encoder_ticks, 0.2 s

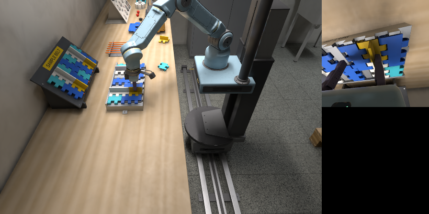R joints -30 45 10 83 -25 61 25, 542 346 81, 1 1 -100, -2 100 1, 72. Torso joints 485. Base. Camera 407 1194 738, 1 -73 -68, -100 0 -1
1711,2555,2164,2998,1760,2739,2332,72,485,0,0,2048

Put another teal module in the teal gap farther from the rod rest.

1724,2509,2164,3027,1764,2758,2323,72,485,0,0,2048
